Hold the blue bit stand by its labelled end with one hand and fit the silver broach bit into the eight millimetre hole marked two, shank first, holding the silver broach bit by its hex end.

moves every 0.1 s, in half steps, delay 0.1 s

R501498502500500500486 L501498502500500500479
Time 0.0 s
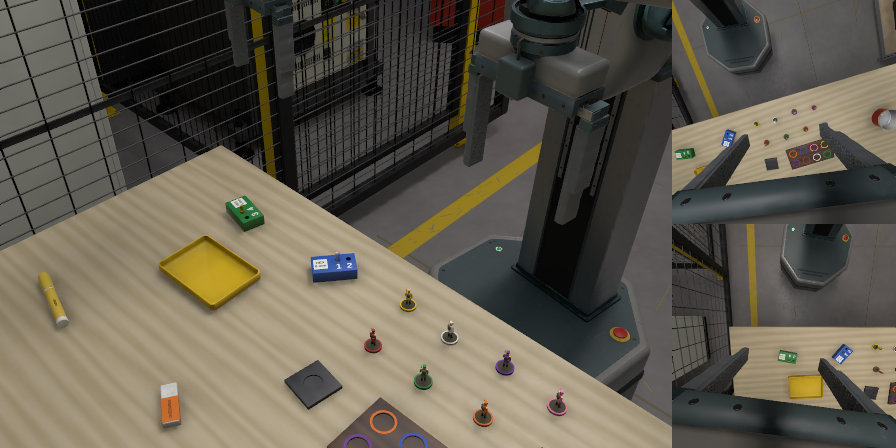C539 R471624501500600500559500419128e474568585 L552614410500600500559500419128e637560404

R506504489501502497500 L487504515499498503500
R514512468504508494474 L465514531496496506472
R524524441507514490500 L439526551493494510500
R530534424508518488486 L419538564490492511479
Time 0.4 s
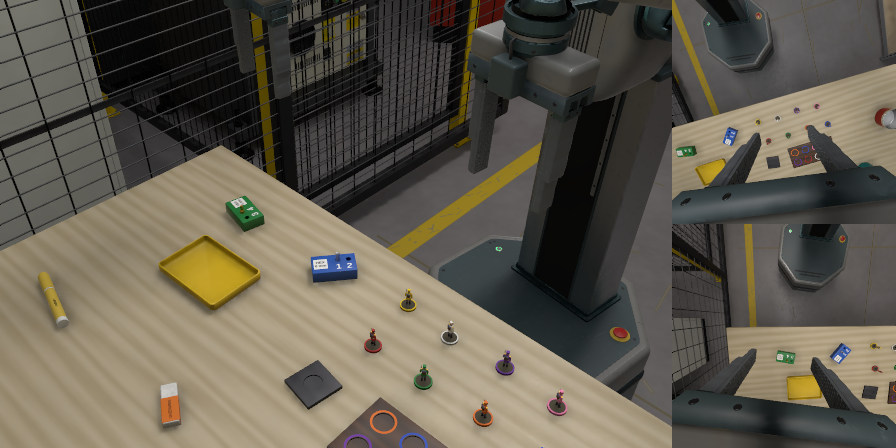C539 R473626496503600502556500417100e475569580 L548616414497600498560500420085e633560405

R534540413509520485500 L410546573489490514500e424494516
R536544412509522485486 L407550576487488515479e419494520
R536548414508522483500 L409554577488488516500e418498523
R536552414506522484486 L412560574488488516479e413504525
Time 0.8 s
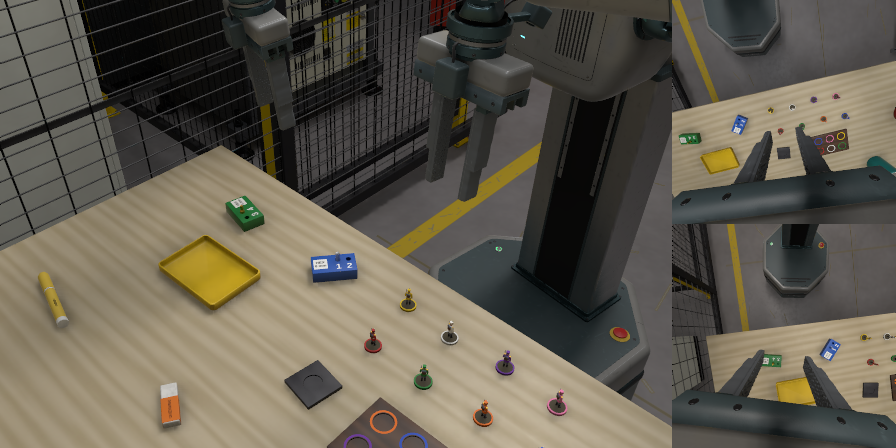C539 R478632483511599507546501411072e478572566 L534624424491599492565499424043e624559407

R533558417506522484500 L413566571489490516500e411510526
R533562417504522485500 L416570568489490516500
R531568423504522485500 L420578566487490515500
R530572425503522483500 L425582562487490515500
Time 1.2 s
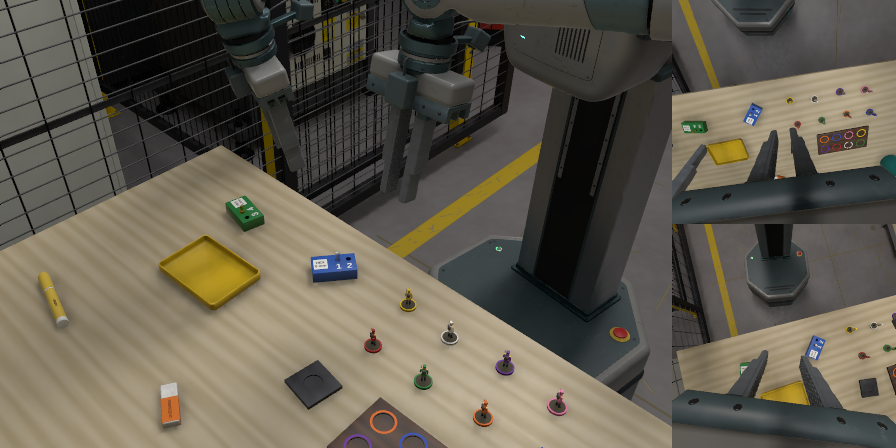C539 R484642469522597509535500406058e484580549 L519635435484597484570500428022e609559411

R529576432503520483500 L428588560487490515500
R528580435503520483500 L432594554487490515500
R527580442502520484500 L440596548487490515500
R524578450502520486500 L449592542488490512500e417544541
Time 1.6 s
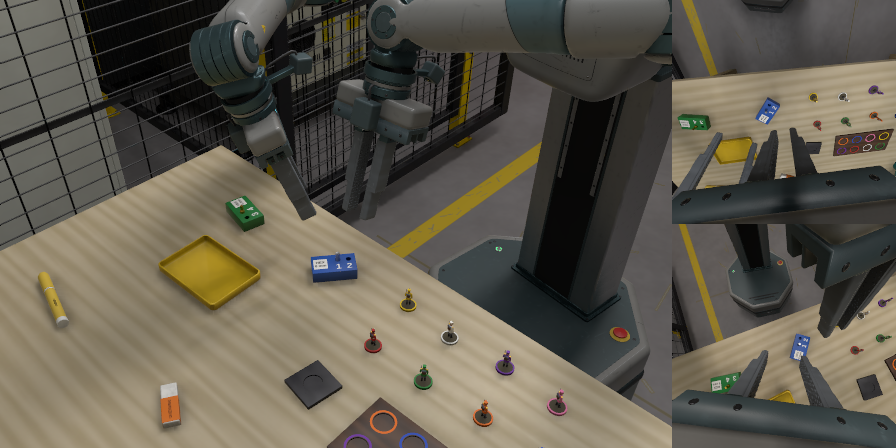C539 R489657455535593508521500402058e494594531 L505653446477594474575499433022e589567419

R519566463501516488500 L462578532490492511500
R515552474500512491500 L472560526491494509500
R509532485500508496500 L484538514494496507500
R506516493 L492520508
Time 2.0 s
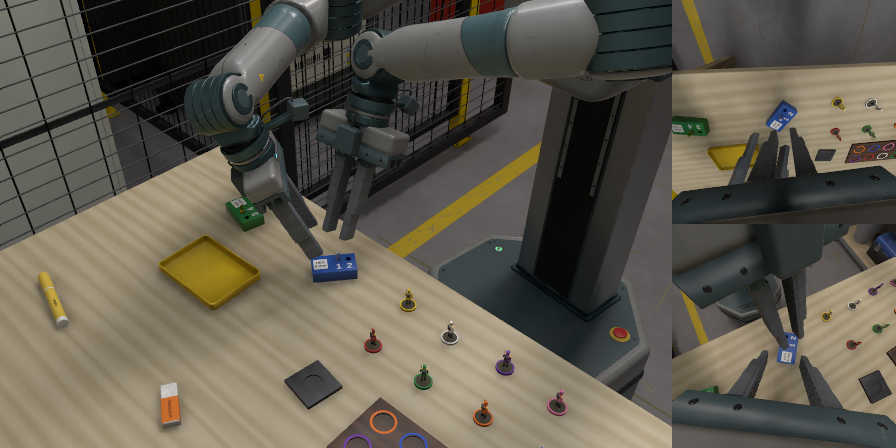C539 R491668449542591506513500401058e502602522 L499665450474591468577500437022e579572424

R504506500500502500500 L497508503
hold
hold
hold
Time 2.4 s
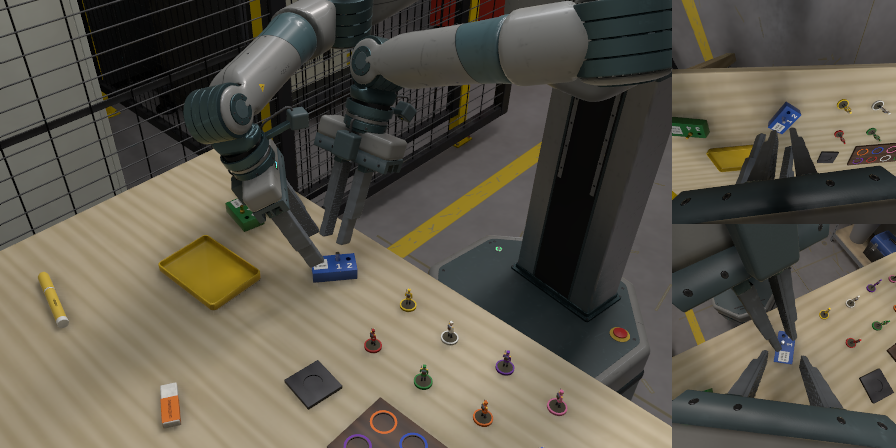C539 R491669448542591506512500401058e504603520 L499666450473591467578500437022e579573424

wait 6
L503496503
hold
hold
hold
R505500507 L501500502
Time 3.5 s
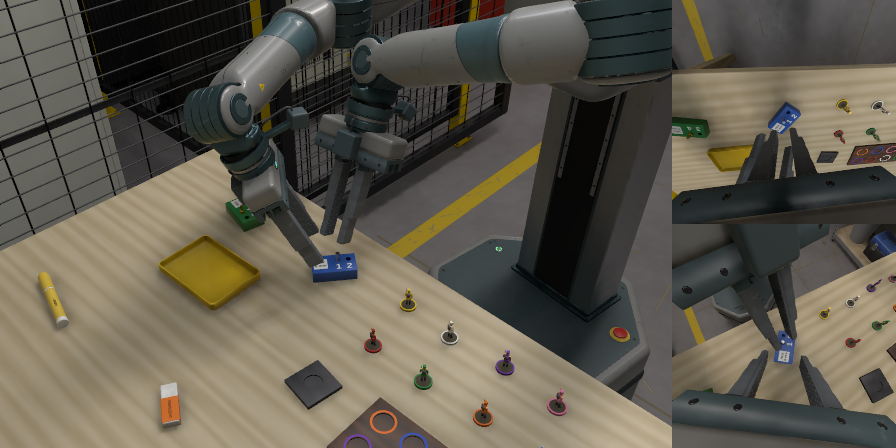C539 R491669448542591506512500401058e504603520 L499666451473591467578500437022e579573424

R507510506 L501508502
R510522507 L503520501500500500493
R511538506500502500500 L504534500
R511550506500502500496 L504544500500502500500
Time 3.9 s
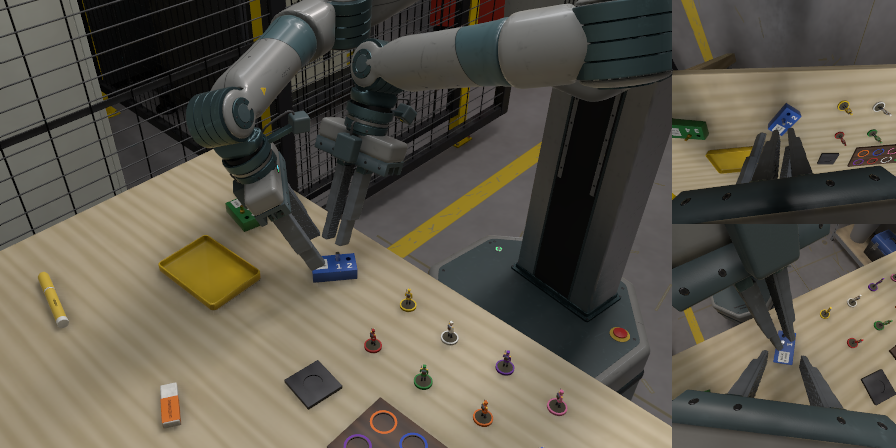C539 R492672448542591506512500401058e503605521 L499669450474591467578500437015e579575424

R511550506 L503538501
R510540507498502501495 L501526502
R507524506
R505512507
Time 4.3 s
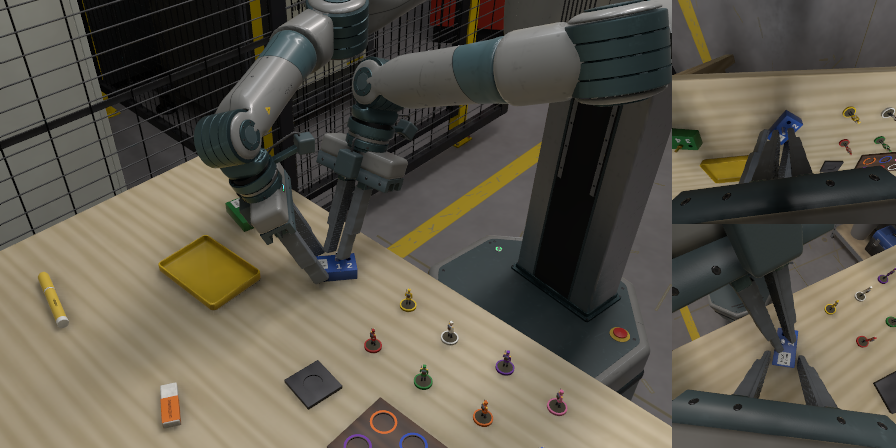C539 R493680449542591505511500401049e501609523 L499674450473591468577500436015e578578423

hold
hold
hold
R503498503500500500460
R504498505500500500460
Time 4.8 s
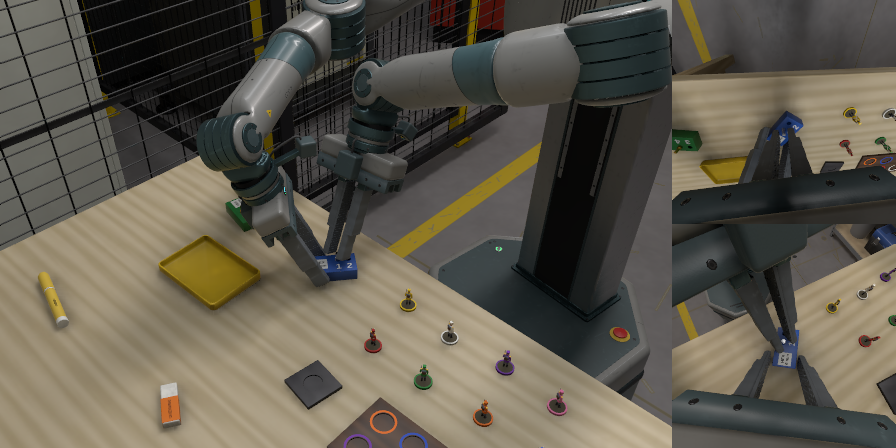C539 R493680449542591505511500401046e501609523 L499674450473591468577500436015e578578423

R504498505500500500461
hold
hold
hold
hold
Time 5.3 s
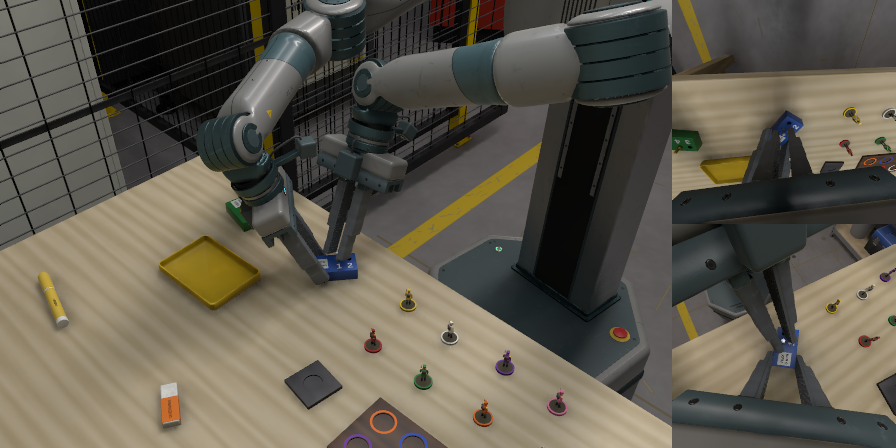C539 R493680449542591505511500401039e501609523 L499674450473591468577500436015e578578423

hold
hold
L501498502500500500485
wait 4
L502492504
L502484504
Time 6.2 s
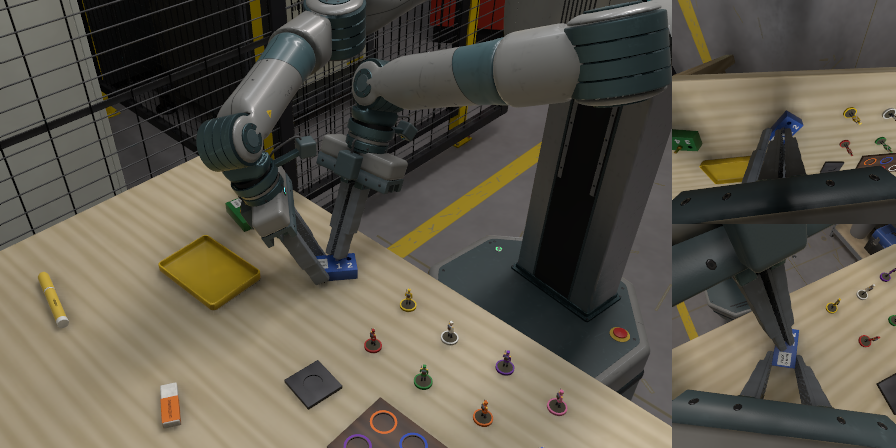C539 R493680449542591505511500401039e501609523 L499674450473591468577500436005e578578423

L501476502
L501474502
L503476501
L503482503
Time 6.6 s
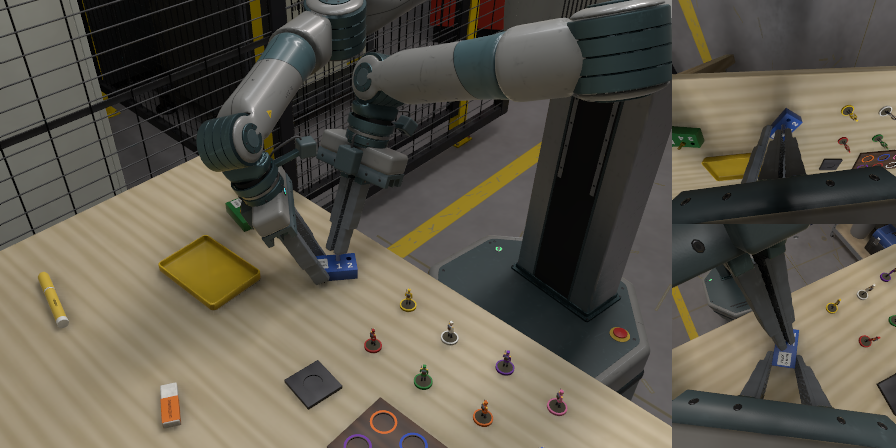C539 R493680449542591505511500401039e501609523 L499671450473591468577500436005e579576423

R502500505 L511488504
L517494503
L523498503
L523502503
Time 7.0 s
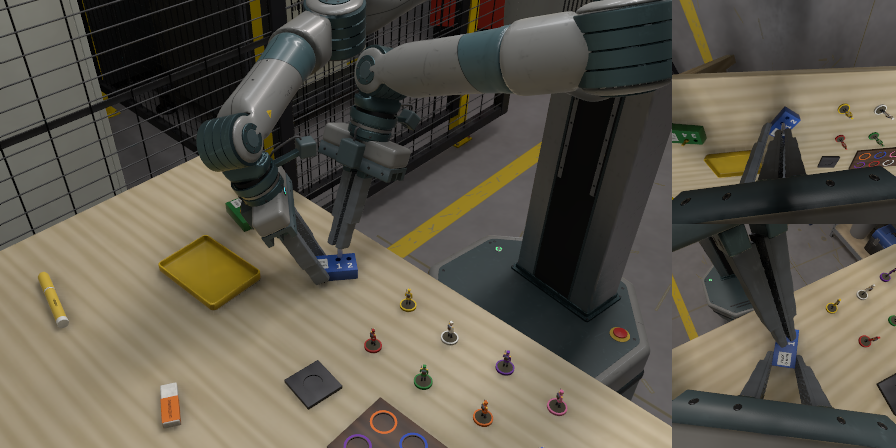C539 R493680449542591505511500401039e501609523 L501669451473591468577500436005e579575423

L517504503
hold
hold
hold
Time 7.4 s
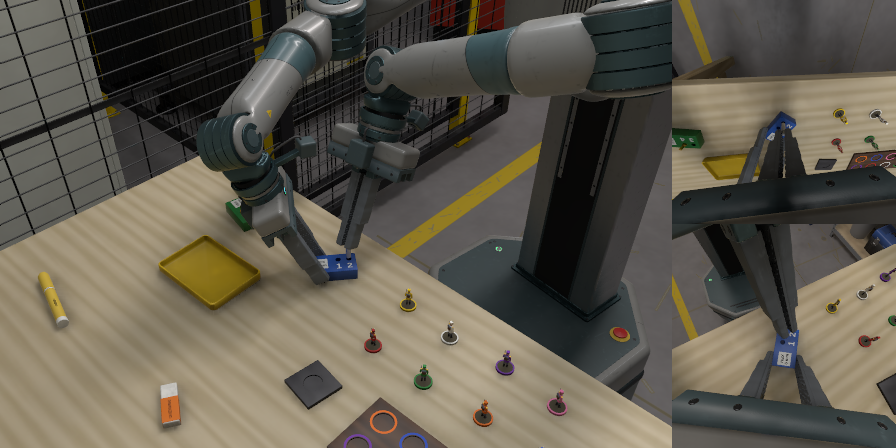C539 R493680449542591505511500401039e501609523 L504670451473591468577500436005e581575422

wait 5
L501500502
hold
L501504502
L501506502
L501508502
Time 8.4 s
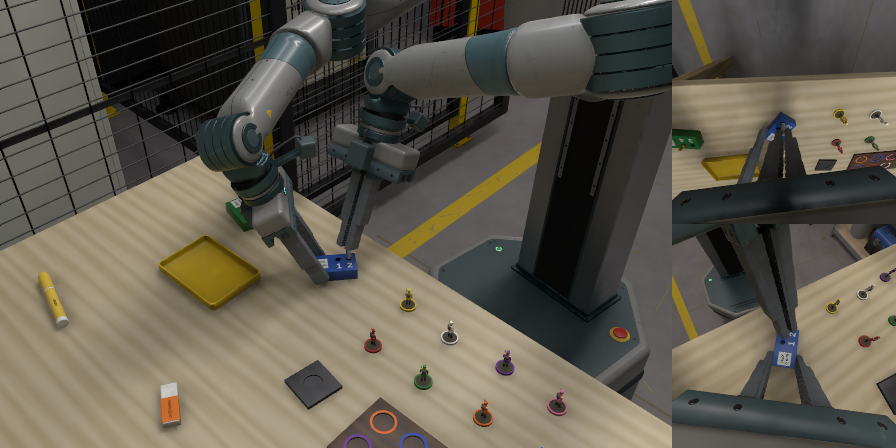C539 R493680449542591505511500401039e501609523 L504670451473591468577500436005e581575422

L501510502
L501512502
L501514502
L501512502
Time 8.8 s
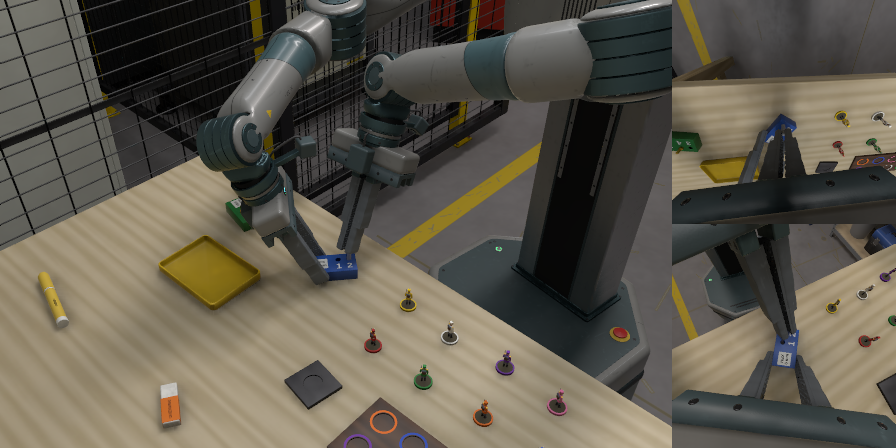C539 R493680449542591505511500401039e501609523 L504673451473591468577500436005e580577421

L501512502
hold
hold
hold
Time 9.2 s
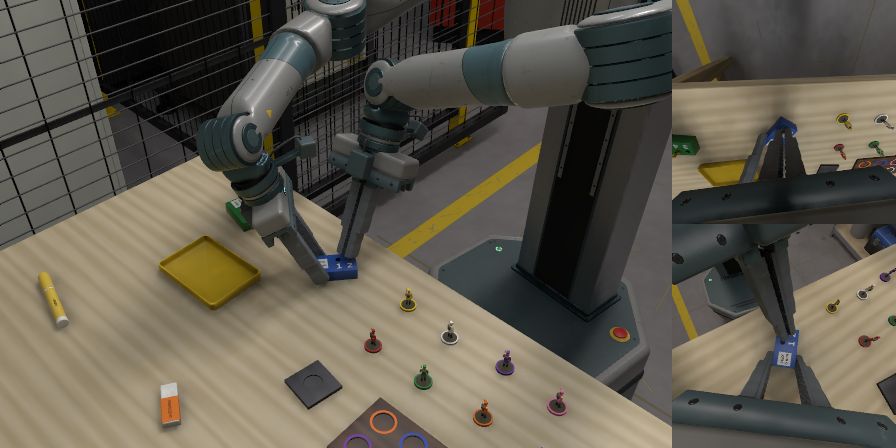C539 R493680449542591504511500401039e501609523 L504674451473591468577500436005e580578421

R502502505500500500519 L501502502500500500517
hold
hold
R503496503
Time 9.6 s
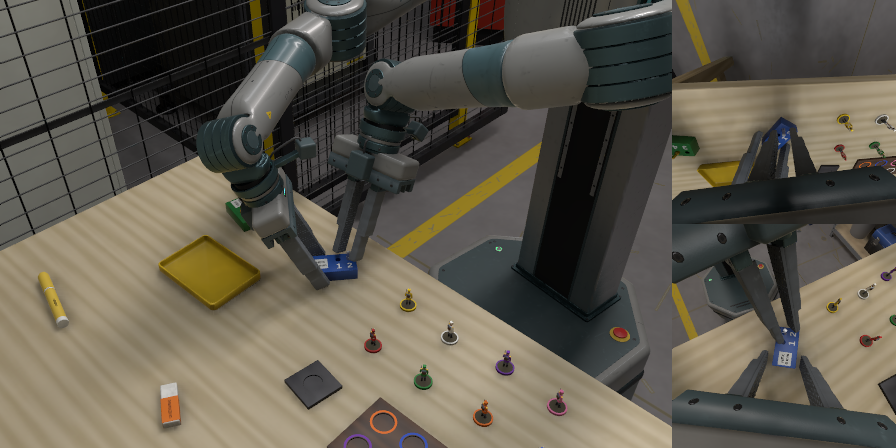C539 R493681449542591505511500401058e501610523 L504675451473591468577500436022e580578421

R503486503 L502488504
R504470505 L502470505e501480506
R502448505 L505448507
R502428505 L509426511
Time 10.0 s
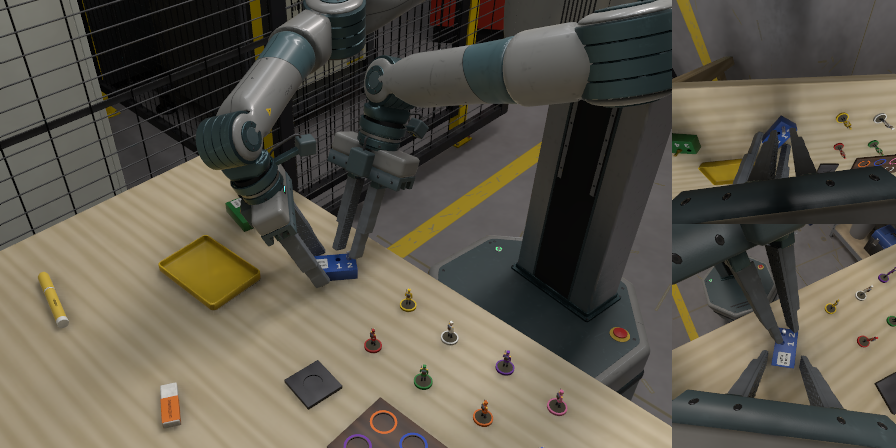C539 R493678448542591505511500401058e501609523 L504673451473591468577500436022e580577422

R504414505 L514412518
R504406505 L518406521
R504412505 L518414521
R502424505 L516426521
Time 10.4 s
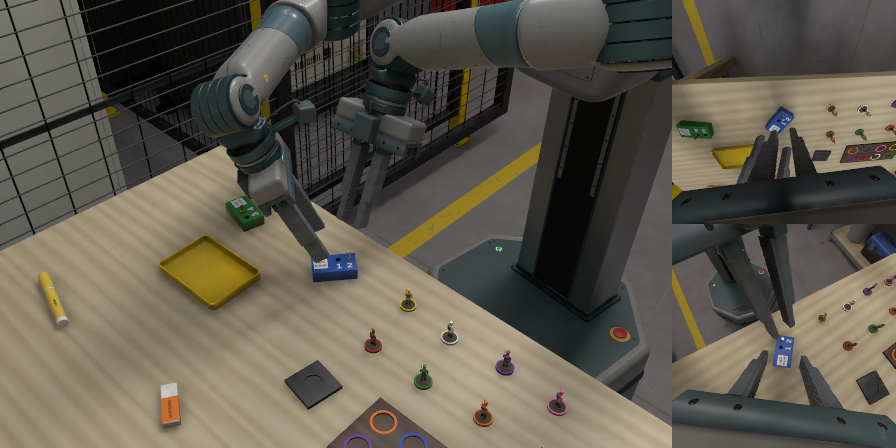C539 R493663449542591504511500401058e499599524 L506656454473591468577501436022e584566423

R502446505 L512448517
R502470505 L507470510
hold
hold
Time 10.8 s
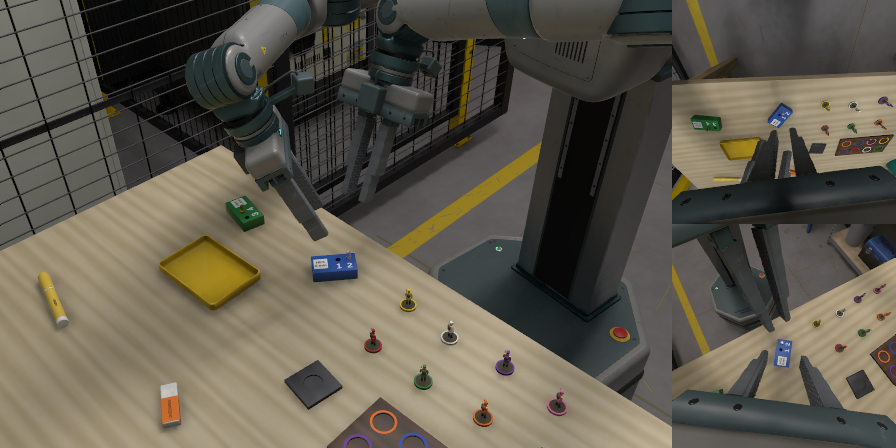C539 R493656449542591504511500401058e500596524 L507650456473591468577500436022e585562423

hold
hold
L503498503
R505496507
R506496508
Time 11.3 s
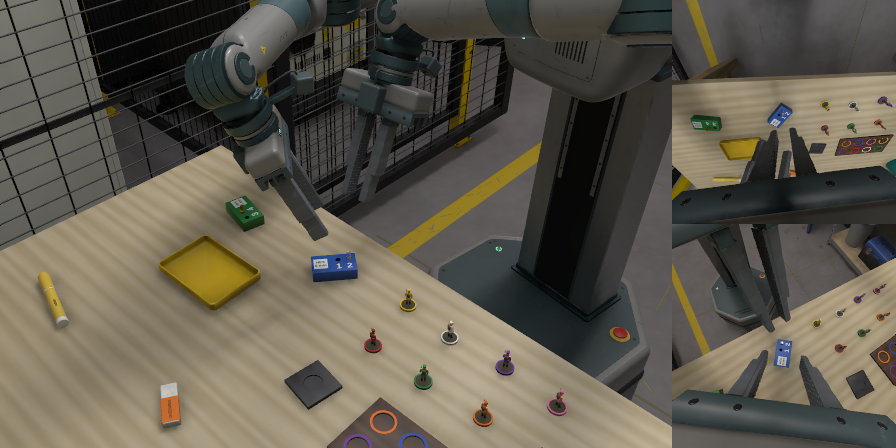C539 R493656449542591505511500401058e499596524 L508650456473591468577500436022e586562423

hold
hold
hold
hold
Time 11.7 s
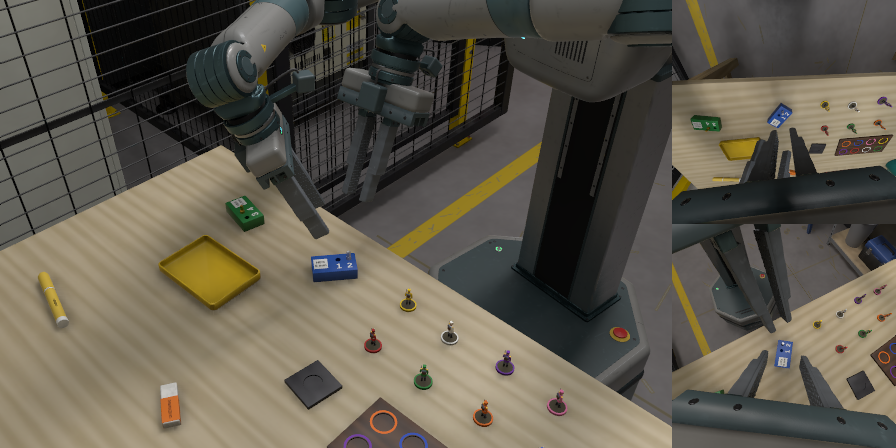C539 R494656449542591505511500401058e498596525 L508650456473591468577500436022e586562423

hold
hold
hold
hold
